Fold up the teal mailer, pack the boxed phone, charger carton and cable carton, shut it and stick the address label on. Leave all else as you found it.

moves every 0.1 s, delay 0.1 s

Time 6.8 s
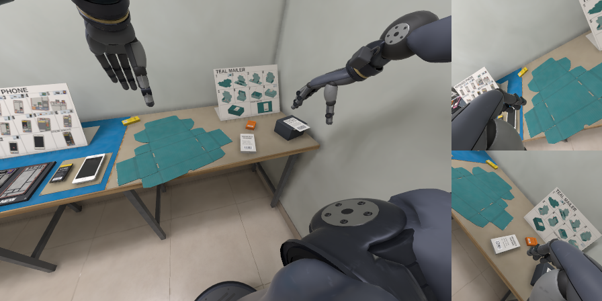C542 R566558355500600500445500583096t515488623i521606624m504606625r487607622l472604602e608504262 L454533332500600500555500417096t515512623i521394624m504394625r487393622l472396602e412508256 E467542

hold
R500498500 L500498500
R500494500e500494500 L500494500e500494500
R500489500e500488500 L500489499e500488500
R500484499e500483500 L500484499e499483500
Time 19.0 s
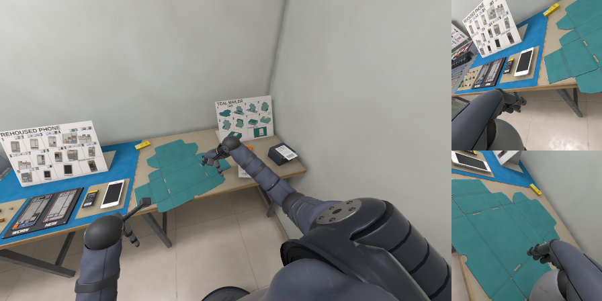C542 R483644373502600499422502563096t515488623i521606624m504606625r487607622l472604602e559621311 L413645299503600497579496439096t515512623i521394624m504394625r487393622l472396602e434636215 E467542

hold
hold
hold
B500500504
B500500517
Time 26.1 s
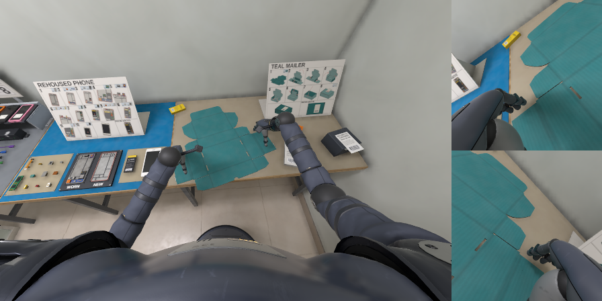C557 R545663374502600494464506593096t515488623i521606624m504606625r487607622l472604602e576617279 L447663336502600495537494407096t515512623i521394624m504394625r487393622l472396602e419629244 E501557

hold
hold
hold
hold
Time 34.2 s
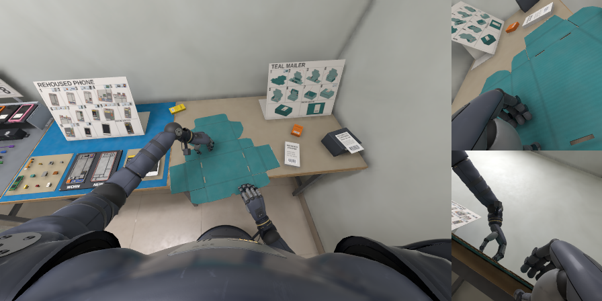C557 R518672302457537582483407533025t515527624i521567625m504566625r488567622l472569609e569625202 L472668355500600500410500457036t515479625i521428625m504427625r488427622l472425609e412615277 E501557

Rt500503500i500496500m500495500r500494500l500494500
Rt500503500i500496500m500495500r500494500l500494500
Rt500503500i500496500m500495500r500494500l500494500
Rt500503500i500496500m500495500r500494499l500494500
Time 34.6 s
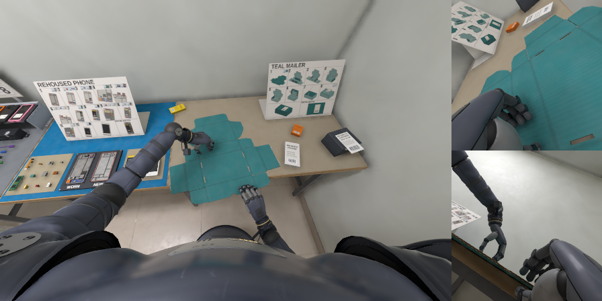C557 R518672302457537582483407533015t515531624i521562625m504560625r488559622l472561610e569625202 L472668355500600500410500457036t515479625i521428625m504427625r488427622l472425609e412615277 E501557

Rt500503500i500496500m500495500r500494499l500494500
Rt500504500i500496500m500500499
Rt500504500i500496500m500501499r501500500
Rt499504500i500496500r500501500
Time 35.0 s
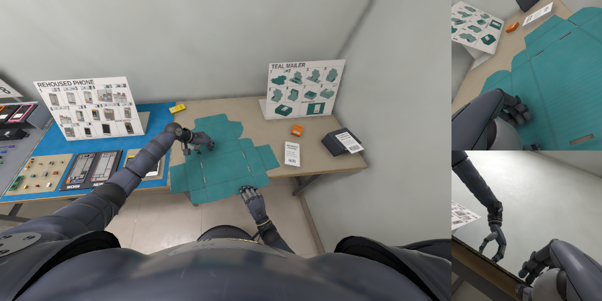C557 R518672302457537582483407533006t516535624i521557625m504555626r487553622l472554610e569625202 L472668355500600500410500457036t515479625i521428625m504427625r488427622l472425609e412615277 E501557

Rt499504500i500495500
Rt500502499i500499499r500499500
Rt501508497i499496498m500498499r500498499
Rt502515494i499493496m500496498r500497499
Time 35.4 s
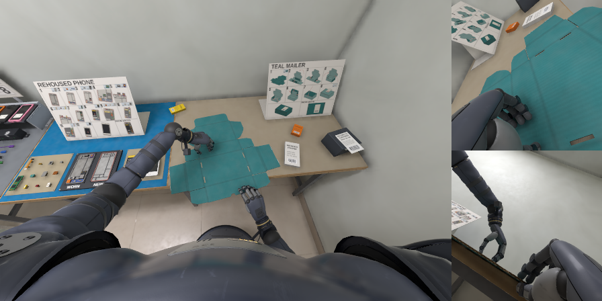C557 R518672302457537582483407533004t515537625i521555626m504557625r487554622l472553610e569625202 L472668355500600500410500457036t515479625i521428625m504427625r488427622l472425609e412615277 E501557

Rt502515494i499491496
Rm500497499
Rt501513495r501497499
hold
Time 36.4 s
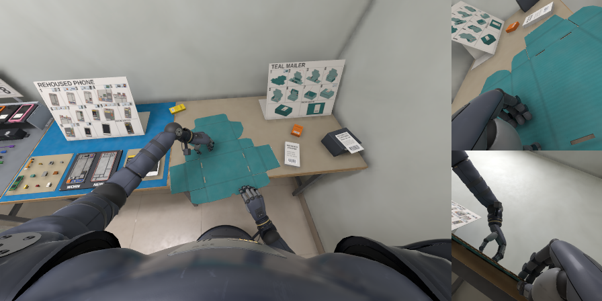C557 R518672302458537583483407533000t515540623i520554625m504555624r488554622l472553610e569626203 L472668355500600500410500457036t515479625i521428625m504427625r488427622l472425609e412615278 E501557

hold
L500506499
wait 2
R498488501498507499500
R497475503496514498500 Lt499499500i500499501
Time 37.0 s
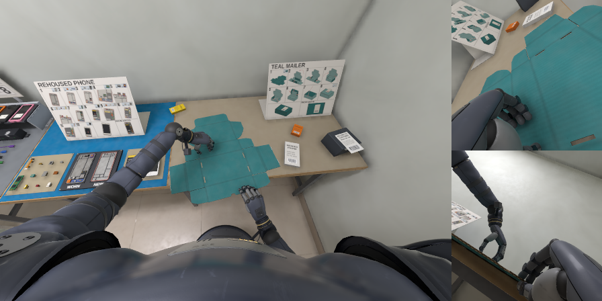C557 R518672302457537583483407533000t515540623i520554625m504555624r488554622l472553610e569626203 L472668355500600500410500457037t515480624i521428625m504427625r488427622l472425609e413615278 E501557

R496468505495514498500
R496466507495510498500 Lt499498500
R497463511494505498500
R497462515494502499500
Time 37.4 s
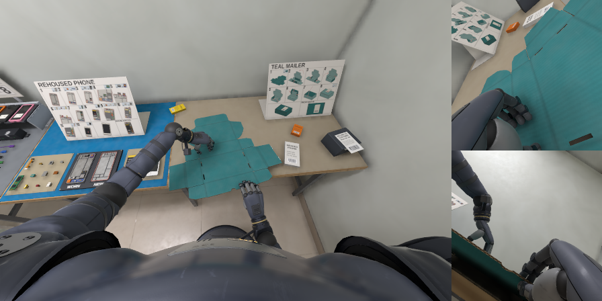C557 R517658305475545586487411543000t515540623i520553624m504554624r488553622l472553610e559620191 L472668355500600501410500457037t515480625i521428626m504427625r488427622l472425609e413615278 E501557

R495462518494501499500 Li501498500
R494464521494500498500 Lt499498499
R493466524494500498500t503512496i500493498r500496498l501499499 L499507499
R492468527494500498500l501498499
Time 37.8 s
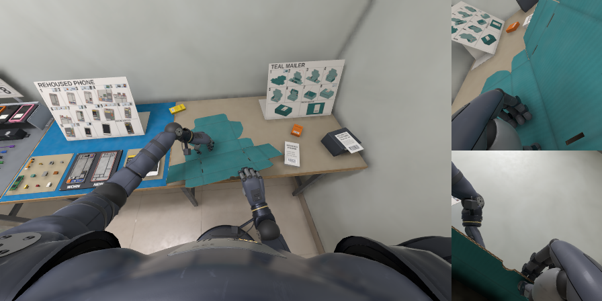C557 R515641312477554581485416552000t514540623i520553624m504554624r488553622l472554610e557619188 L472668355500600501410500457037t515479624i521428625m504427625r488427622l472425609e412615278 E501557

R492471530494500498500 Lt499498500
R491475530494500499500 Lt500497500i500501500
R493484523495500499500i500494497 Lt501493500i500503500m500501500
R496494512 Lt501488498i500506499m500503499
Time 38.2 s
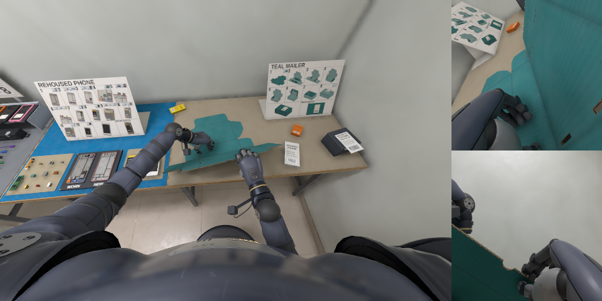C557 R512630322478561576483421558000t515539623i521553625m504554624r487553622l472555610e553624197 L472668355500600501410501457036t515479624i521428625m504427625r488427622l472425609e412615278 E501557

R501509494502501501500 L499508499t501489498
R505522478505501502500t503513495 L499507499t501492499i500504499m500502500
R507531472506501503500i499494498 Lt500501500i500501500m500500501
R507533474507500503500l500497499 Lt499510502i500497501m500497501
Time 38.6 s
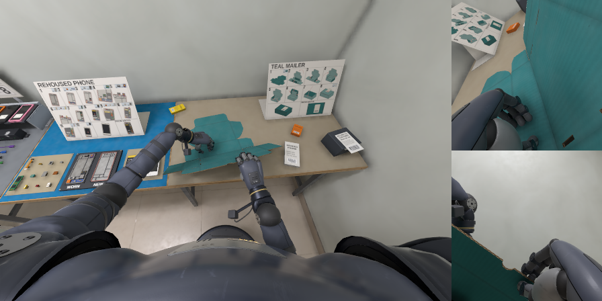C557 R513632320478560577483420557000t515540623i522553624m504554624r487553622l472555610e553622194 L472668355501600501410501457024t516469623i521430624m504430624r488427622l472425609e412615278 E501557

R506535476507500502500 L498507499t499512502i500496501
R506535479506501502500 Lt499512502
R504523488t503512496 Lt499512502i500495501
R501509497501500500500 Lt499513501
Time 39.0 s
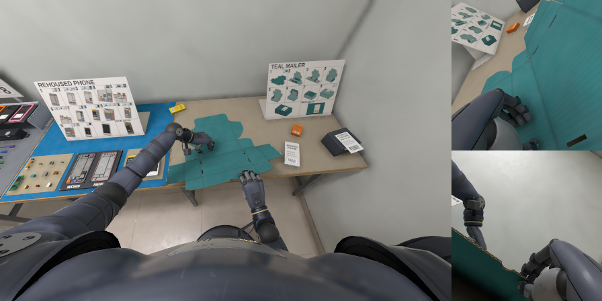C557 R516647308476551583486414549000t515540623i521553625m504554624r487553621l472553609e557618188 L472668355501600501410501457029t515473623i521430625m504428625r488427622l472425609e413615278 E501557

Lt499513501i500495501
Rt503513495i499493497m500498499 Lt499512501
Lt499510501i500495501
hold
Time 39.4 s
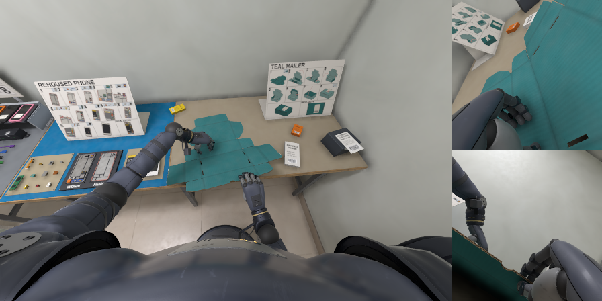C557 R516648308476550583486413548000t515540623i521553625m504554624r487553621l472552609e558618188 L473668355500600501410501457036t515479624i521429625m504427625r488427622l472425609e413615278 E501557

R500501502 L498507499t500508501i501494501
R500501503
L498507499t500505501
R499501502
Lt500503501
Lt500502501
R500509498501500501500 L499501497t500501501
R502524492503500502500 L499489494t500500501
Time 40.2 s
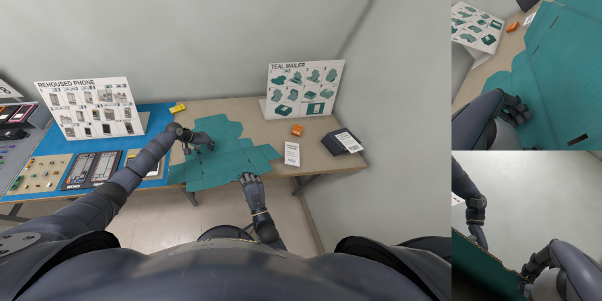C557 R516648308476550583486413548000t515540623i521553624m504554624r487553621l472552609e558618188 L472668356500600501410500457041t515483625i522426626m504427625r488427622l472425609e412615278 E501557

R503534489505500502500e496505507 L502479492t500498500i499500500
R503537489506501502500e494507512 L505477488t500496499i499503500
R502537492506501502500e495511518 L508485478t500496498i499504499
R502538495506500501500e496513522 L513496468t500497499
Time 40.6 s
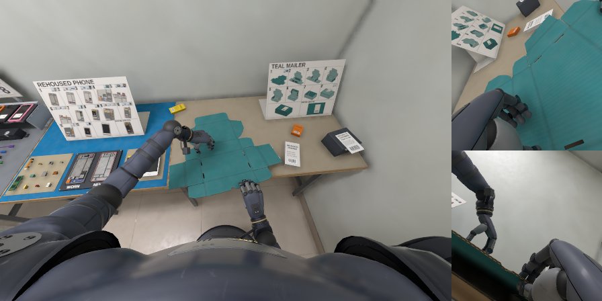C557 R517660304475543587488410542000t515539623i521553625m504554624r487553621l472552609e557620190 L473661351500600500410500457041t515482625i521424626m504427625r488427622l472425609e409614276 E501557

R501530497504500501500 L515505464
R500514499 L513510468
R500503499 L510514478
L505519490
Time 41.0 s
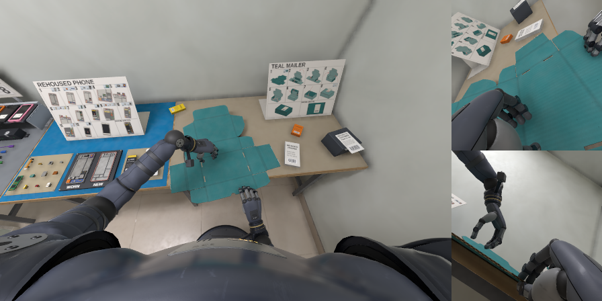C557 R517671303475537590490407535000t516539623i521553625m504554624r487552621l472552609e555625198 L479662337500600500410500457037t515479624i521427625m504427625r488427622l472425609e407617267 E501557

L501518498
hold
hold
hold
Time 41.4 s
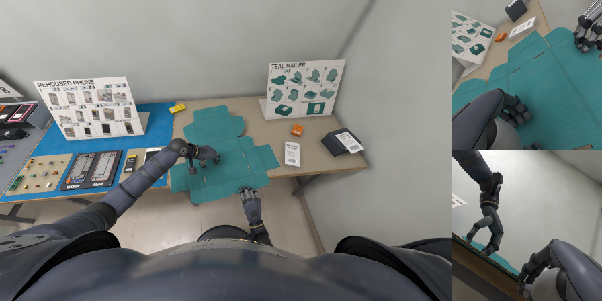C557 R517671302475537589490407536000t516539623i521553625m504554624r487552621l472552609e555624198 L480668334500600500410500457036t515479624i521427625m504427625r488427622l472425609e408619265 E501557

L500501501
L500503501
L500506500
L500509500
Rt501514495r501498499 L499511500
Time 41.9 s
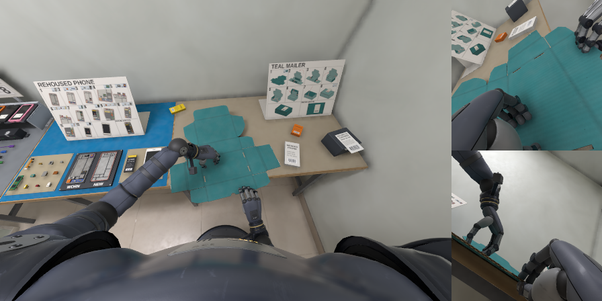C557 R517672303475537589490407536000t516539623i521553625m504554624r487552621l472552609e556625198 L480668335500600500410500457037t515480624i521428625m504427625r488427622l472425609e408619266 E501557

L499513499
L499514499i501500501
Lt500498500i501499501
hold
Lt499496500
hold
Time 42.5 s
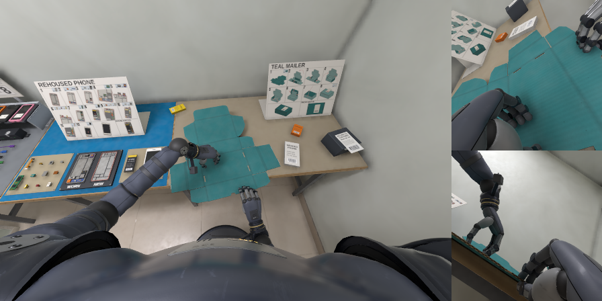C557 R517672303475537589490407536000t516539624i521554625m504554624r488553621l472552609e555625199 L481668336500600501410500457038t516481624i521429625m504427625r488427622l472425609e408619266 E501557

R500501501499500500500t501510496i500494498r500498499 Lt499495500i500497501
R500497503495501499500t500503499i500498499m500499500r500499500 L498516498
R500492505490502497500t500499500i500501500m500501500r500501500l500501500 Lt498494500
R500486508489502497500t500498500i500502500m500503500r500503500l500503500 Li500496501
R500482511489502498500t500501499i500501500m500501500r500501500l500501500
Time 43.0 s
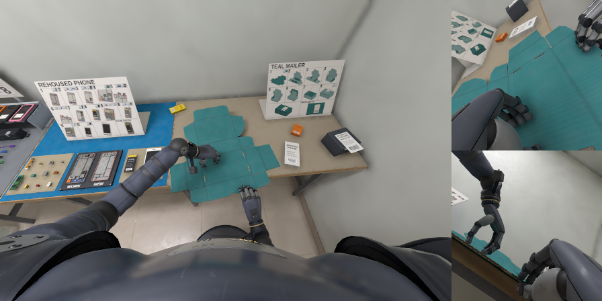C557 R517670304477544587488410543002t515537624i521554624m504554624r488553621l472552609e555623196 L480668336500600501410500457038t516481624i521429625m504427625r488427622l472425609e408619267 E501557

R498478514490501498500t500501499i500502500m500502500r500502500l500502500 Lt498494500
R497476517490501497500t500501499i500505500m500504500r500505500l500505500 Lt498494500
R495475521489500497500t501495499i500512501m500511501r500509500l499516500 Lt498494500i501496500
R493475526487500497500t501502499i500506501m500506501l500509500
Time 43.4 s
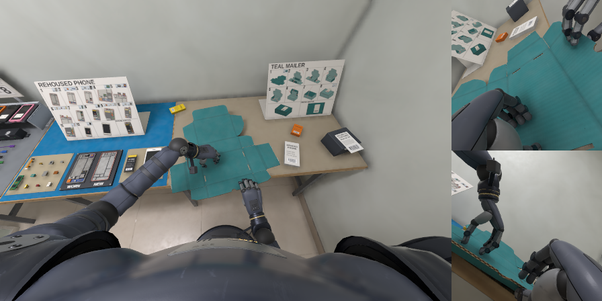C557 R517662308481559579486419557014t514528625i521556625m504557624r488556621l472555609e554620190 L480668336500600501410500457037t516480625i520428626m504427625r488427622l472425609e408619267 E501557

R491479531485500497500t502497498i500511500m500511501r500513500l500511501
R490484534485500497500t503505498i500504500m500504500r500507500l501506500 Li501499500
R489490535485500497500t504499498i500510500m500510500r500511500l500512500e491516533 Lt498496499
R490497536485500496500t505504499i500505500m500505500r500505500l500507500e500519541 Li501500500
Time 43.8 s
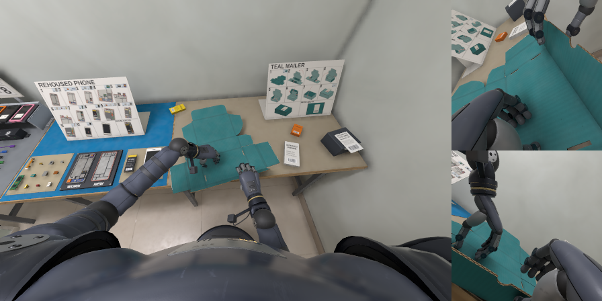C557 R514654319484575564482434573036t512517624i521568625m504569625r488569621l472569609e549623196 L480668336499600501410500457036t515478625i521425625m504427625r488427622l472425609e408619267 E501557

R491502535485500496500t505500499i500508500m500508500r500507500l500508500e503519546 Li501501500
R491507533485500497500t505501500e504516548
R491511530486500497500e506512547 Lt498496500i500502501
R493513526488500497500t504503501e507509543
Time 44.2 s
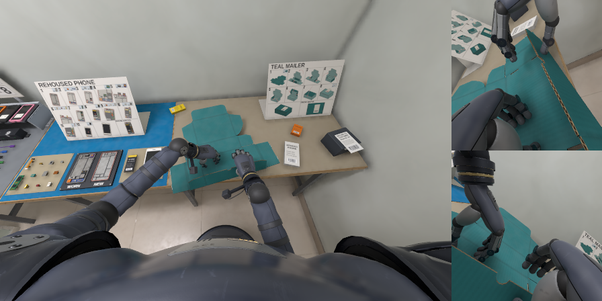C557 R511654331489588545479453586048t514514623i521576625m504577625r488577621l473579609e550630214 L480668336500600501410500457037t515478624i521425625m504427625r488427622l472425609e408619267 E501557

R495510517493500498500e504505527 Lt498496500i500502501
Rt504506501 L498517498t498496500i500502500
Rt503508500
Rt503509500
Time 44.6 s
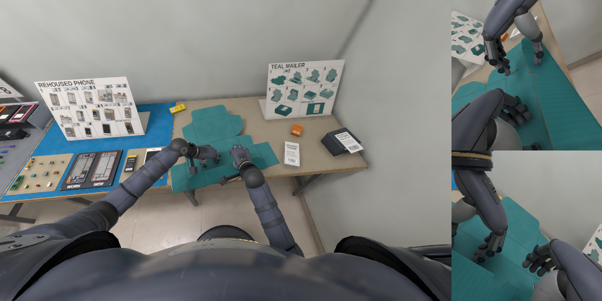C557 R509657336492593535477464591052t515511624i521577625m504578625r488578621l473580609e552632226 L480668336500600501410501457037t515479624i521427626m504427625r488427622l472425609e408619266 E501557

R498504505 Li501502500
R498507505t503509500
R498509506t503510500 Lt499495500
R498511506t503510500
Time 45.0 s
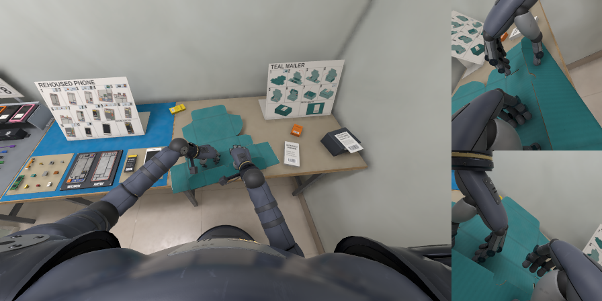C557 R509658337492593535477464591050t515512624i521577625m504578625r488578621l473580609e552632226 L480668336500600501410501457037t515479624i521427626m504427625r488427622l472425609e408619267 E501557

R498514507t503510500
R498516507t503511500 Li501503500
R499518507
R499521507t503511500
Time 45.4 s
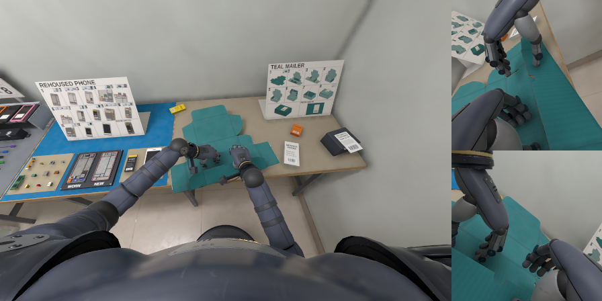C557 R509658337491593535477464591049t515514624i521577625m504578625r488578621l473580609e552633228 L480668337500600502410501457036t514478624i521427626m504427625r488427622l472425609e408619268 E501557

R499523506
R500523504 L498518500t501496500i500503500
R501523503t504508500 L498519500
R500523504t504505500
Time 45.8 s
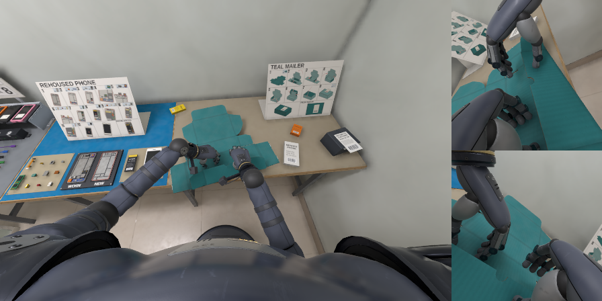C557 R509660337491594534477465591043t514519624i521577625m504578625r488578621l473580609e552633228 L480668337500600502410501457036t513478624i521427626m504427625r488427622l472425609e408619268 E501557

Rt504502501 Lt502497499
R499521508t504500501 Li500503499
Rt504498502
R499503505498500500500t504496502 Lt503496500
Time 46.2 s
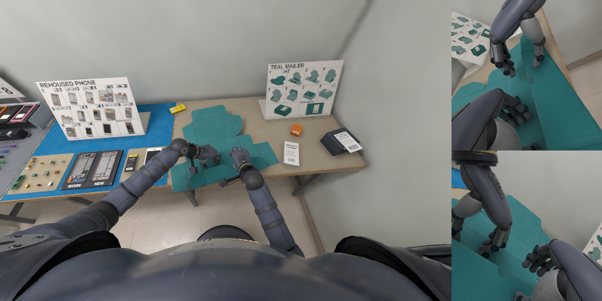C557 R509660336491593534477464591040t514523623i521577625m504578625r488578621l473580609e552633227 L480668337500600502410501457037t513479624i521428625m504427625r488427622l472425609e408619268 E501557

R499499500494500498500t505495502e508501506 L497518500
R497498495491500497500t504496501i500499500m500498500r500499500l500499500e516501514 Lt504496501
R500497486487499497500t502498500e520501517
R501498482485497496500t499501500i500498500m500498500r500498500l500498500e521500518 L497517498t502495501
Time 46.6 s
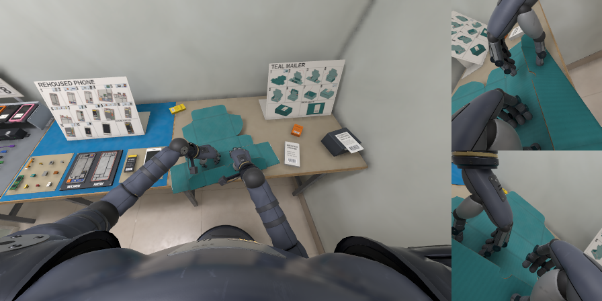C557 R509658332494597525476474594044t518518625i521577625m504578625r488578621l473580609e556633228 L481668336500600501410500457037t515480624i522428625m504427625r488427622l472425609e408619266 E501557

R498507485486495496500t498501500e519499520
R495516491487495496500e516498521 Li500501500
R491523497489495497500t498501499e512498523 Lm499501500
R489523501492496498500e509498522 Li499500501
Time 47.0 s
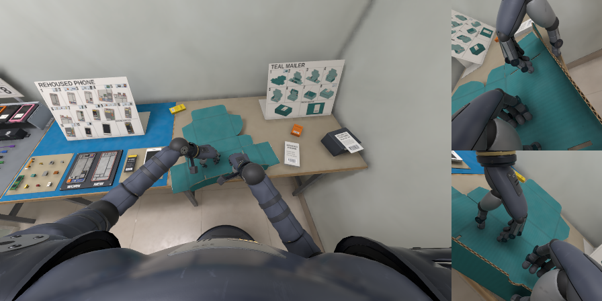C557 R509659325498600507471493595042t516518625i521576625m504576625r488576621l473578609e564633237 L480668336499600501410500457035t516479624i521429625m504427625r488427622l472425609e408619267 E501557

R493515502495498499500e505499514 Lt501496500
R498506502
Li500499501
Lt501496500i500498500m501500500
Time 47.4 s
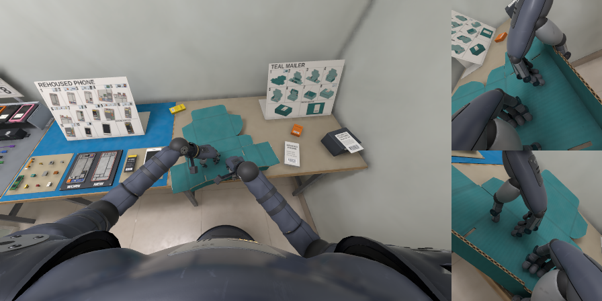C557 R506667323501600497467503594042t515518624i521575625m504576625r488576621l473578609e566632243 L481668336500600501410500457035t515479625i521430625m503428625r488427622l472425609e408619267 E501557

hold
Li500497500
R500502503 L498517498
R500502504
Li500497501
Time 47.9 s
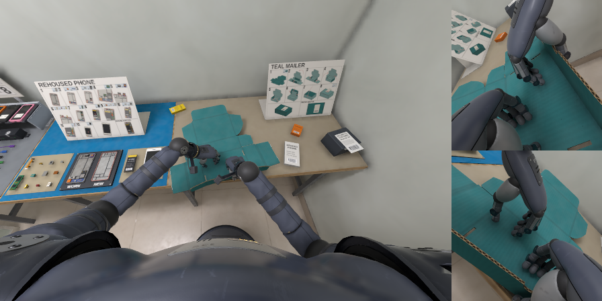C557 R506667323501600497467503594042t515518624i521575625m504576625r488576621l473578609e566632243 L480668336499600501410500457035t515478624i521429625m504428625r488427622l472425609e408619267 E501557

hold
hold
R500504503
R500506503t500501501 Lt500497500i500496501
R500506502
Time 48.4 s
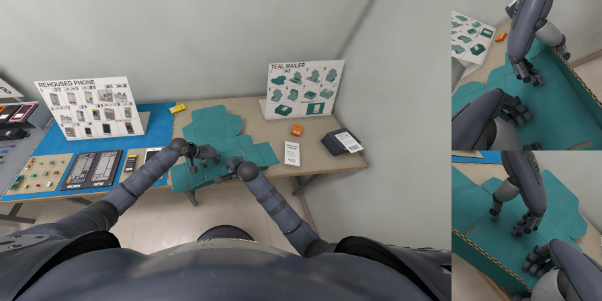C557 R506667324501600497467503594043t515518624i521575625m504576625r488576621l473578609e566632243 L480668336500600501410500457035t515478625i521429625m504428625r488427622l472425609e408619267 E501557

R500506502
R500506502t500502500 Lt500498499
R500507502
R500508502 Lt500498500i500495500
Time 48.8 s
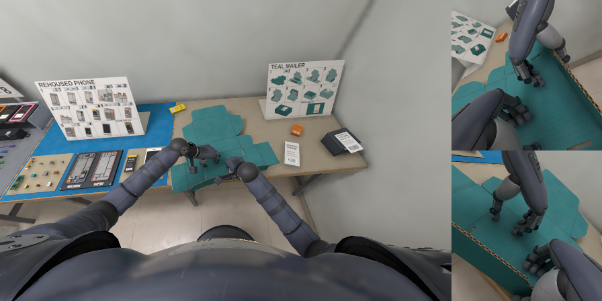C557 R506668324500600498467502594042t515518625i521574625m504576625r488576621l473578609e566632243 L480668336500600501410501457035t515479624i521429625m504428625r488427622l472425609e408619267 E501557

hold
Rm500500501
Rt500502499i501502501 L499517499i500495501
hold
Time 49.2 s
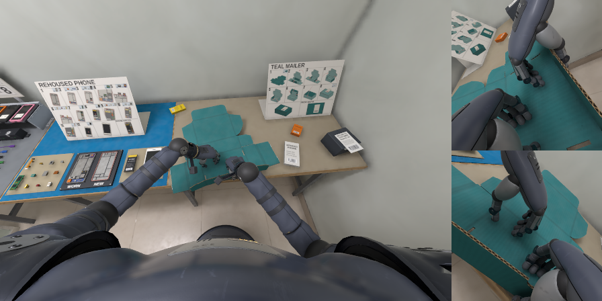C557 R506668324500600498467501594042t515518625i521574625m504575625r488576621l473578609e566632243 L480668336500600501410500457035t515478624i521428625m504428625r488427622l472425609e408619267 E501557

R501508501t500503499 L499496502t500499501
R501509501i501503501 L499485500m500499501
R501510500 L496476501t500501500i501500500m500499500
Ri501506501m500503501 L489473503500499500500t500502500i500503500
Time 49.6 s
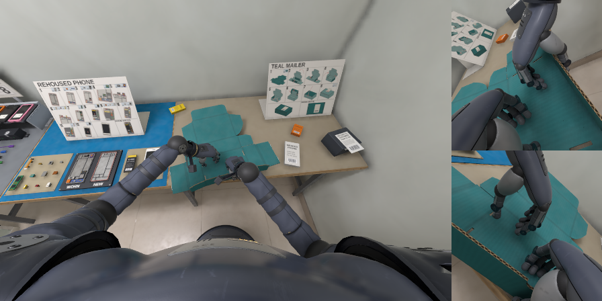C557 R506668324500600499467501594041t515516624i521572625m504573625r488576621l473578609e566632242 L480664335500600500410500457037t515477625i521423626m504427626r488427622l472425609e407618266 E501557

R501509499t500506499 L479477510i500504500
Ri500506501m500503501 L467488517499498500500
Ri500506501m500503501 L458497521499497500500
Rt500506500 L453501522499496501500
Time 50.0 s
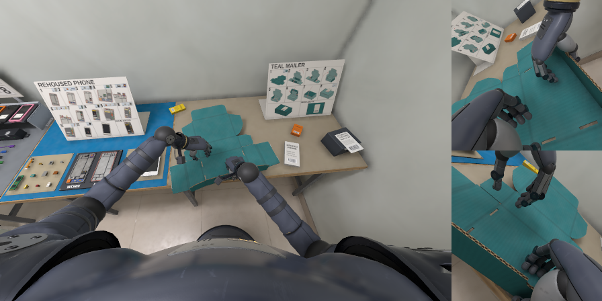C557 R506668324500600499467501594041t515517624i521573625m504574625r488576621l473578609e566632242 L469655340499600500411499455036t515479625i521427626m504427625r488427622l472425609e401614268 E501557

Ri500507502 L452503523499496501500
Ri500508502m500504502 L452503523499497501500
L451504523499497501500
L451504523500497501500
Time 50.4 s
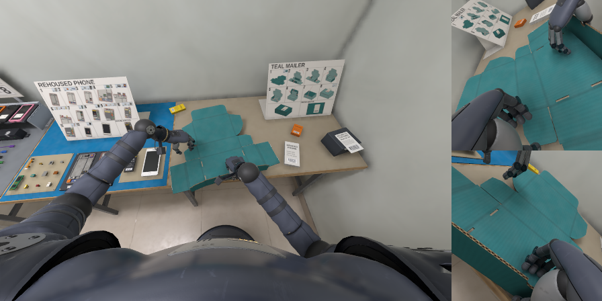C557 R506668324499600499467501594041t515518625i521573626m504575625r488576621l473578609e566632242 L447656349498600499413498450036t515479625i521428626m504427625r488427622l472425609e394609269 E501557

Rt500506499i501509500 L451504523500496501500
L451504523499496502500
Ri501510500 L452503524499497502500
L452504523499497501500
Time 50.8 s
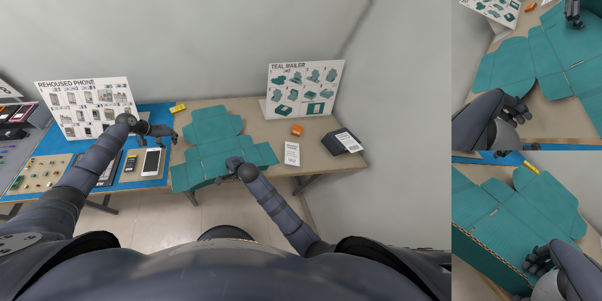C557 R506668324500600499466501594042t515518624i521575625m504575625r488576621l473578609e567632242 L426657359496600498416496446036t515479625i521428626m504427625r488427622l472425609e391604272 E501557

Rm499503501 L463503518500497501500
Rt500507499 L483502509
hold
R501509500t501507499i500506501
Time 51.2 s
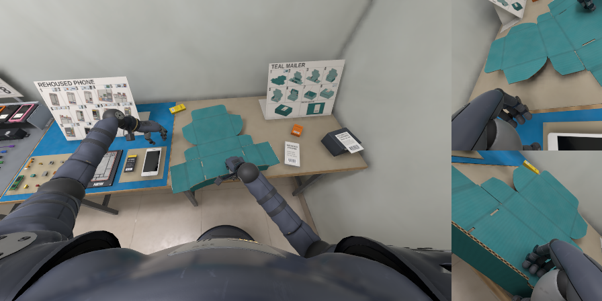C557 R506668324500600499466501594043t515518624i521576625m504575625r488576621l473578609e567632242 L413658364496600497418495443036t515479625i521428626m504427625r488427622l472425609e392601277 E501557

hold
Ri500505501 L500502502499500500500
Li500499500
Lt515493500i501488500m500496502r500499500
